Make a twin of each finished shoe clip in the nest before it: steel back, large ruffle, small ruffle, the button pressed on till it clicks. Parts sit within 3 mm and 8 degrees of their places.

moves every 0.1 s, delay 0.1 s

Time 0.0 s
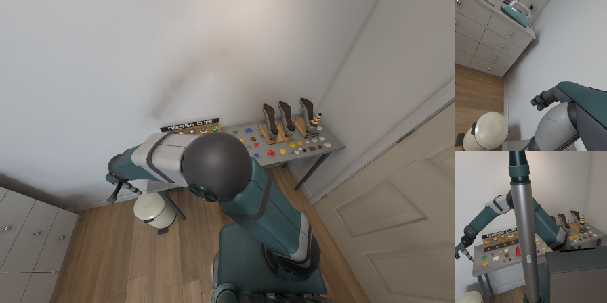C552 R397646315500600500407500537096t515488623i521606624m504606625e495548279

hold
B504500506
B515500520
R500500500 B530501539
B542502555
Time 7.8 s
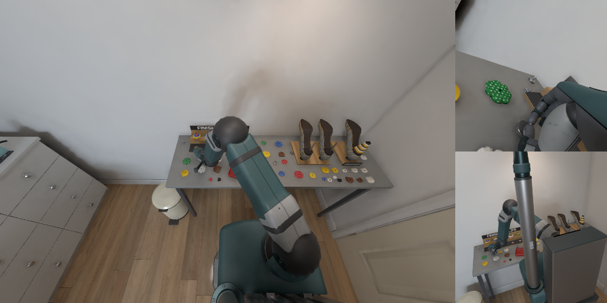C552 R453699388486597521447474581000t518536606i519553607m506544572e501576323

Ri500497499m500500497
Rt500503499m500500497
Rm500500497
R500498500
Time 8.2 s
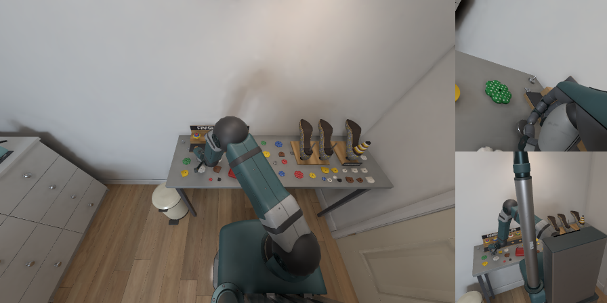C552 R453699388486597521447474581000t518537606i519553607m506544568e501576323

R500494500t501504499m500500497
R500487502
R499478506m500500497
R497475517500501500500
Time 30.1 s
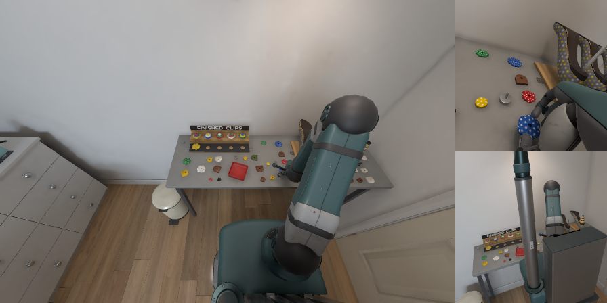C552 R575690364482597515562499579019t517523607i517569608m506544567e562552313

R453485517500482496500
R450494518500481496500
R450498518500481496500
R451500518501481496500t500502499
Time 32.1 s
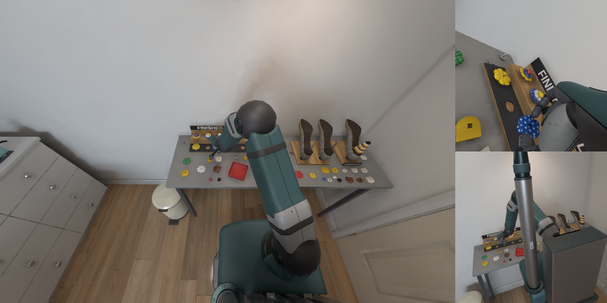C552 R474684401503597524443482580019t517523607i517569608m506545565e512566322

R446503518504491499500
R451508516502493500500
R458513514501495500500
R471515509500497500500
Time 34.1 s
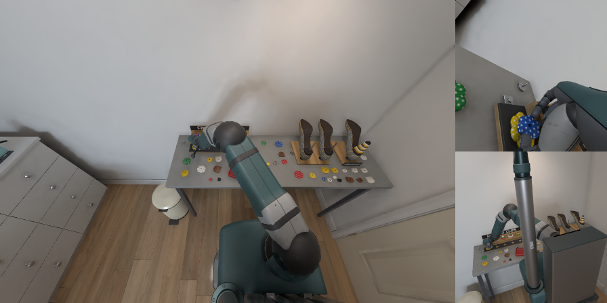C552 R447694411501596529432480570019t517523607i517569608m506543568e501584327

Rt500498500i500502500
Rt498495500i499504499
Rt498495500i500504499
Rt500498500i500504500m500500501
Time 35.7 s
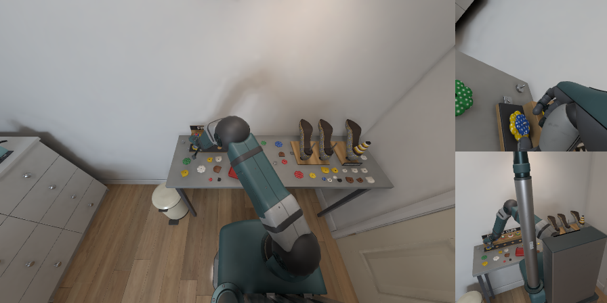C552 R452688402500596527433480571026t517519607i517575607m506543574e503574323

R524497454494504502500
R525499452492505502500
R525500452491506502500
R525500453491506502500
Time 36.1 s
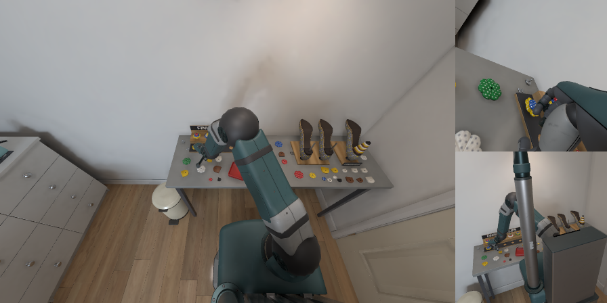C552 R461687383498598518438485577026t517519607i517575607m506543574e507563316

R525502452492506502500
R525503452493505502500
R523505455494504501500
R520509461495503501500
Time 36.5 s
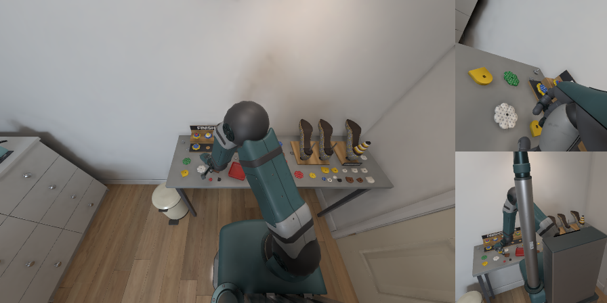C552 R472689363496600509444491582026t517519607i517575607m506543574e510556311

R515511470
R510512480
R506509489
hold
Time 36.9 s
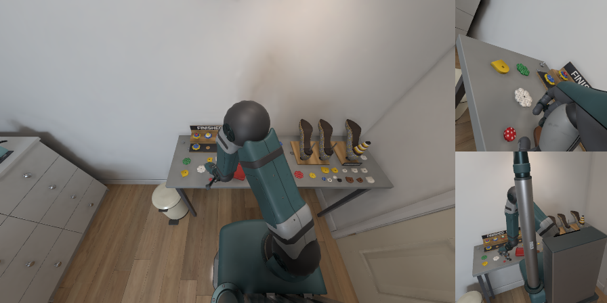C552 R476693354496600506445493583026t517519607i517575607m506543574e509557311

R500501500
hold
hold
R499505499t500505499i500495500
R498511498500499500500
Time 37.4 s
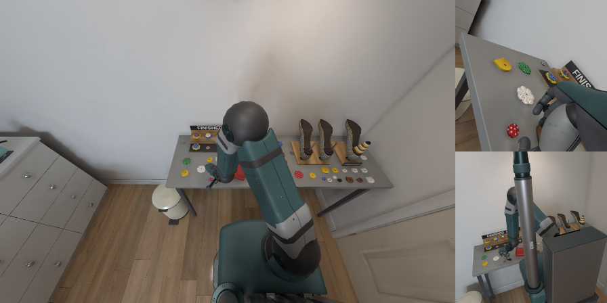C552 R476694353496600506445493583025t517519607i517574607m506543574e508558312

R497517498i500495500
R497519499500499500500t500502500i500497500
R498516499
R499511499t500497500i500499500
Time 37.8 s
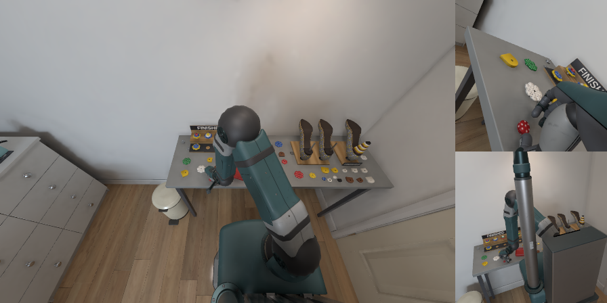C552 R475701353496600506444493582017t517524606i517569607m506543574e505563316

R500505500500500500500t500499500i500497500m500500499
Rt500502500i500499500m500501500
Rt500502500i500498499m500500499
Rt500505499i500496498m500500498
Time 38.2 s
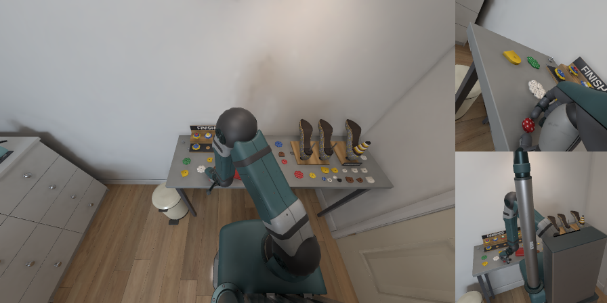C552 R475702353496600506444493582016t517524606i517567607m506544574e504565316

Rt501504500i501496500m500500501
Rt501504501i500496501
Rt501503501i500497502
Rt500503501i500496501
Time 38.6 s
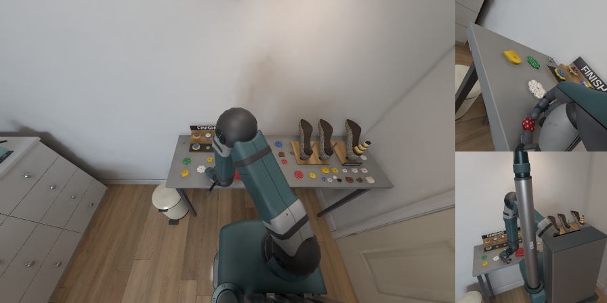C552 R475702353496600506444493582010t517528606i518563608m506544574e504565316

Rt500503500i500495500
Rt500499500i500499500
Rt500501499i500498498m500500499
Rt501503498i501496497m500500497
hold
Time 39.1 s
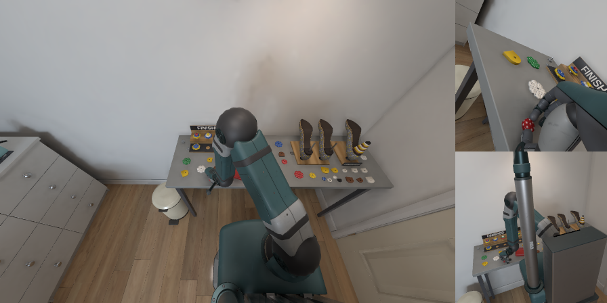C552 R475702353496600506444493582008t517529606i518561608m506544574e505564316

Rt501504499i501496499m500500497
Rt500503498m500500497
Rm500500497
Rm500500497
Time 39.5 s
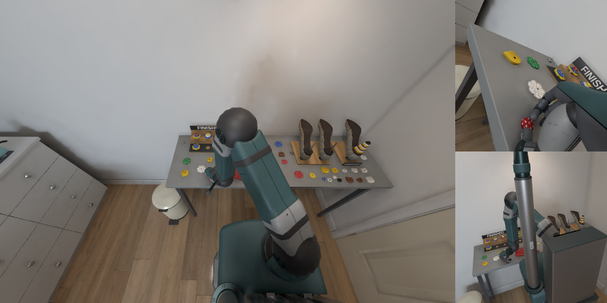C552 R475702353496600506444493582006t518531606i518561607m507544569e504564316

R500500500
R500497500m500500497
R500492501
R499483503t499501499i500496498m500500497
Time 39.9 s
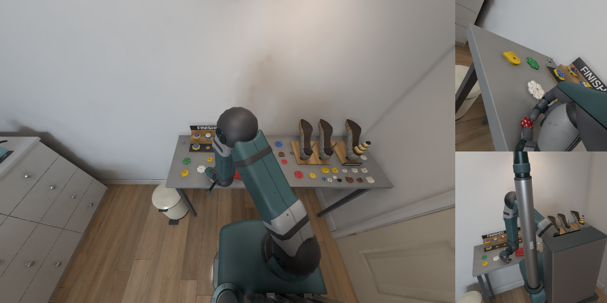C552 R475700353496600506444493582006t518532606i518561608m507544566e505563315

R497475507t499499500i500497499m500501499
R492471518501501501500m500500501
R486471529502501502500m500500502
R481479539503501502500t500502499i501497499
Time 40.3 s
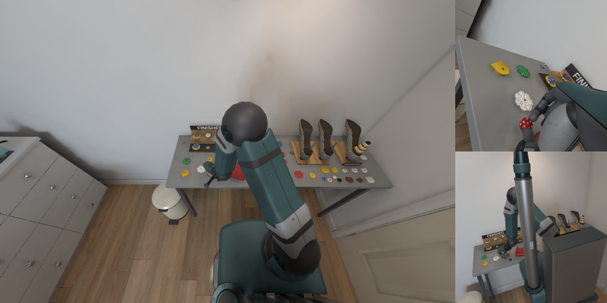C552 R472689360495600507445491583007t518530606i518560608m507544566e509556311

R479488545503501502500
R477496548503501502500
R477498548504501502500
R478500548504501503500
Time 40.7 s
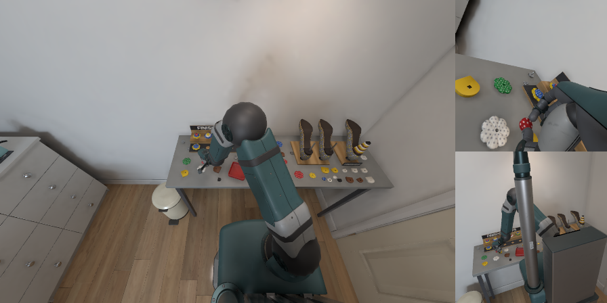C552 R462686379493599512446486583006t518531606i518560609m507544567e508561315

R478500548504502503500t500502499i500496498
R477501549504501503500t500503499m500500499
R478502547503501502500t500503498i500495497
R480505543502501501500t500504498i501495497m500501498
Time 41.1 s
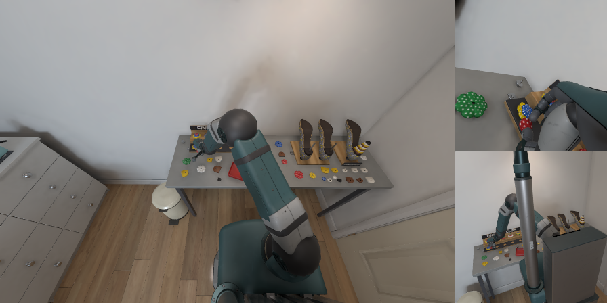C552 R453687399490598516449481584006t518531607i518560609m507544566e505571322

R483508537502501501500m500501498
R488510526m500501497
R493510516
R497506507t501503498i501495498
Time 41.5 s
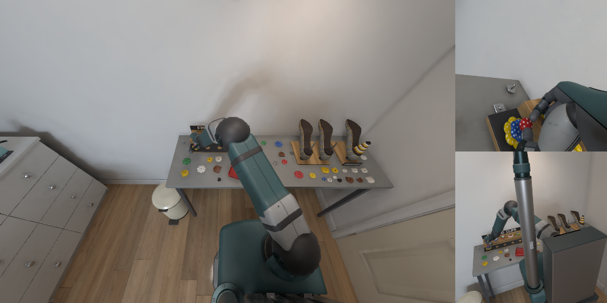C552 R447690410489598517449480584006t518531607i518560608m507545563e503581327

R499502502t500501498i500497498m500499501
Rt500501499m500499503
Rm500499504
R500501500
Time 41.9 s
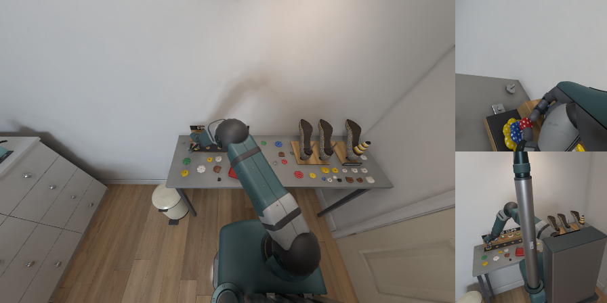C552 R447691411489598518449479584006t518531607i518561608m507544566e502582327

R502504500
R503506501
R502507501
R501506501
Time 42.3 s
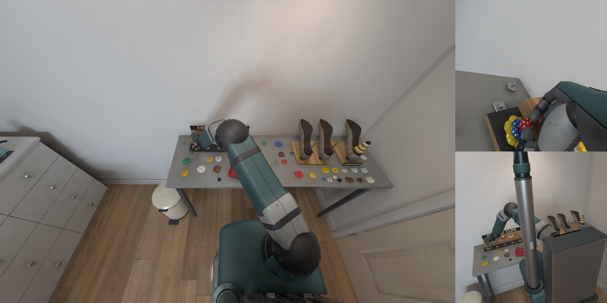C552 R448693411489598518449479584006t518531607i518561608m507544567e502583328

R500504500
hold
hold
R501504500
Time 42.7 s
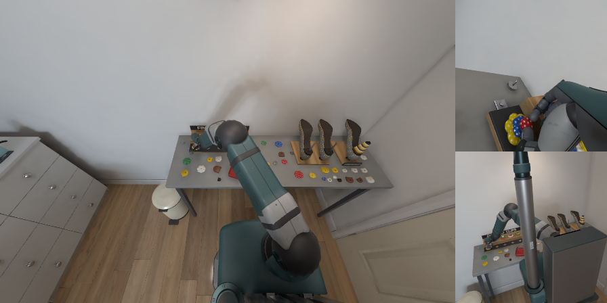C552 R448694411489598518450479584006t518532607i518561608m507544567e502584328

R501507500
R501509499
R501510499
R501509499i501495499
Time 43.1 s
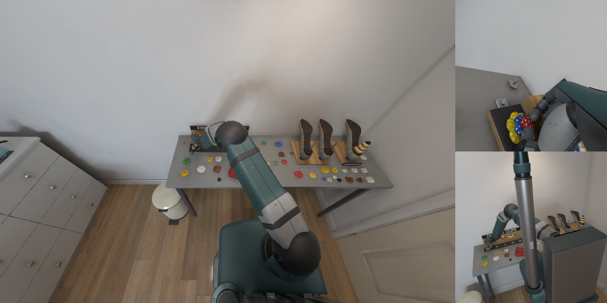C552 R448695412489598519450478584006t518532606i518562608m507544567e502585329

R501508499t500501500i501494499m500500499
R501504499
R500500499
Ri501494498m500500499
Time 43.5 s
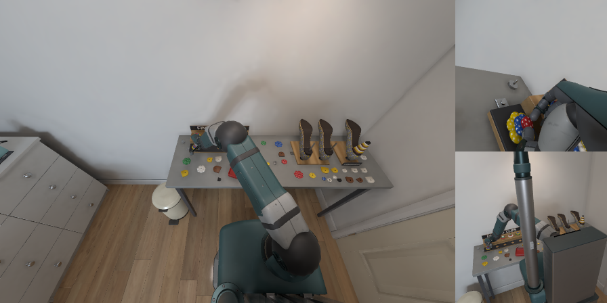C552 R448695411489598518450479584006t518532606i518561608m507544566e502585328

R501500500
R501501500
hold
Ri500496498
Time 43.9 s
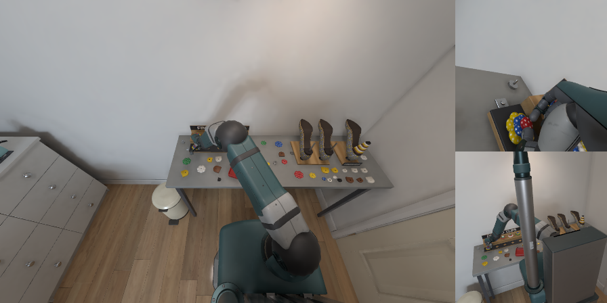C552 R448694411489598518450479584006t518532606i518561608m507544565e502584328

Rt500501500i500499500
Rt500499500i500501500
Rt500496500i500503500
Rt499494500i499505500
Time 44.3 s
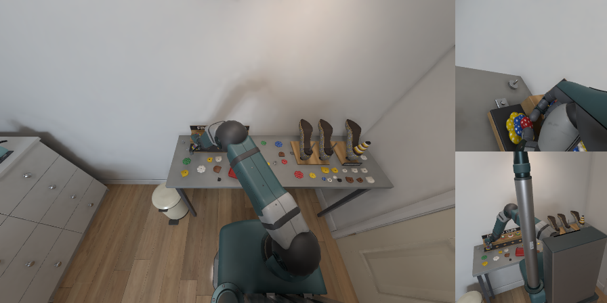C552 R448695411489598518450479584007t518531606i518562608m507544565e502584328

Rt499493501i499507500m500500504
R500500500t499494501i499505499m500500506
Ri500502499m500500506
Rm500500505
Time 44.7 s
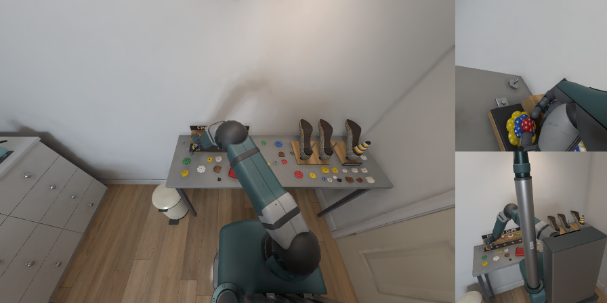C552 R448695411489598518449479584017t517524607i517568608m507544570e502585328

hold
R500499500t501500500
R499494501
R496488503t501501499
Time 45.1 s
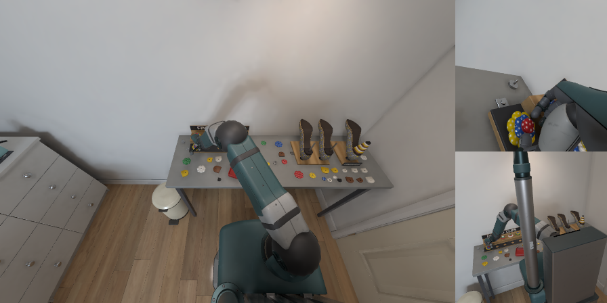C552 R448694411489598518449479584018t517523607i517568608m507544574e502584328

R487484508501499501500t500503499m500500501
R477484514501498501500
R466489520502497501500t500502500
R460496524503497502500
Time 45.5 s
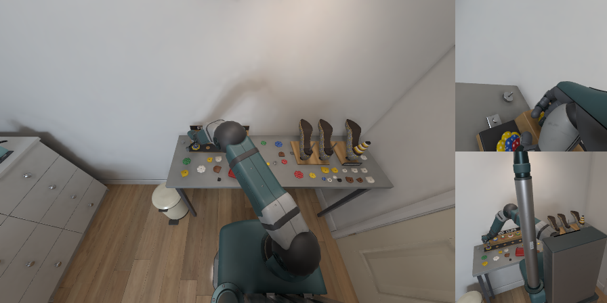C552 R439688417488597519448478582015t517526606i517568608m507544574e500587328

R462502523503497502500
R467505520
R476506514501498501500
R484507509
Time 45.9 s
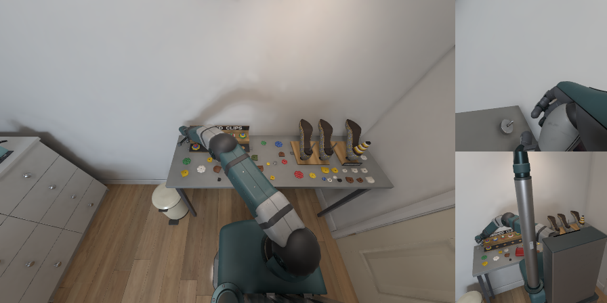C552 R426690425486597521445475580015t517526606i517568608m507544574e495602330

hold
R498501501
R500500500
hold
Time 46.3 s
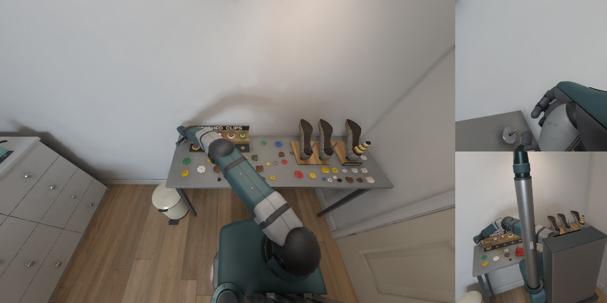C552 R424691426485597521445474580015t517526606i517568608m507544574e494606330

Rt500504500i500495500
R499504500
R497509499
R496515498t500503500i500498500
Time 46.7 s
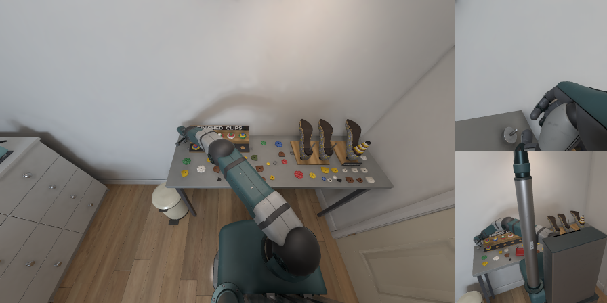C552 R423693426485597521445474579009t517529606i518564608m507544574e494608330

R497517499500499500500t500498500
R499515499t500500499i500497499m500500499
R500510500t500499500i500499500m499500500
R500504500t500503499i500497499m500500498
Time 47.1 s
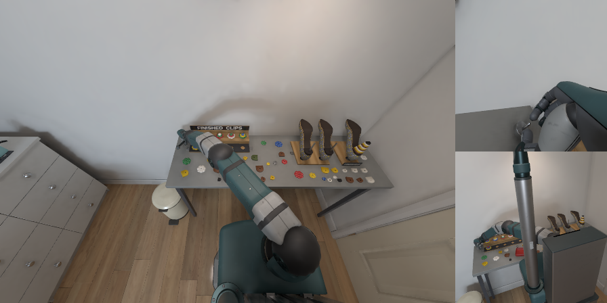C552 R422698426485597521444474579008t517529606i518562607m506544574e494614330

Rt500501500i500499500m499500500
Rt500501500i500501500m500500501
Rm500500501
Rt500504501i500496501
R500500500
Rt500504500
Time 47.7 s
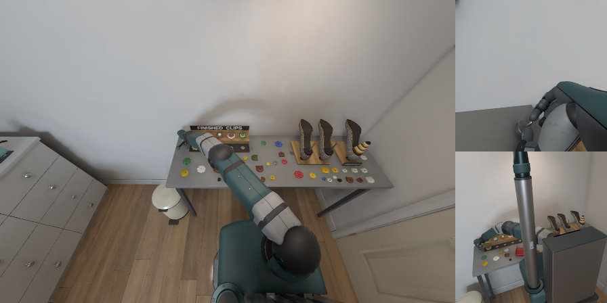C552 R422699426485597521444474579003t517533607i518559608m506544574e494614330

Rt500503500i501494500
Ri501494500
Rt500502500i501494499
Rt500499499i500498498
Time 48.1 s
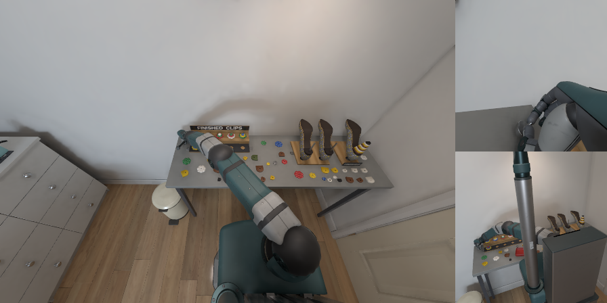C552 R422699426485597521444474579000t517536607i519553609m506544574e494614330

Rt501502498i501497497m500500498
Rm500500497
Rt501504498i501497499m500500497
Ri500497499m500500497
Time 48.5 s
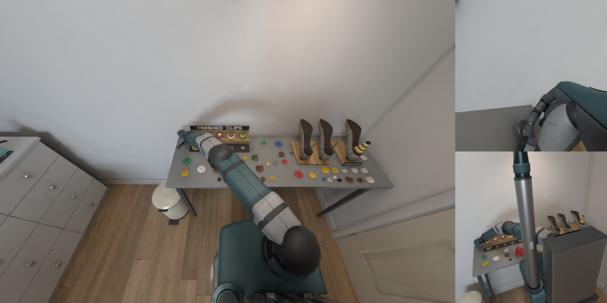C552 R422699426485597521444474579000t518536606i520552607m506544571e494614330

Rm500500497
Rt500504499m500500497
R500499500m500500497
R500495500m500500497
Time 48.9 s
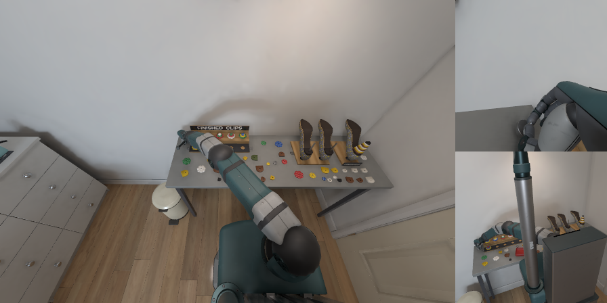C552 R422699426485597521444474579000t518537606i519552607m506544568e494614330

R501490500
R502481500m500500497
R505472499t500502499i500498500m500501498
R512462497500501500500m500501500
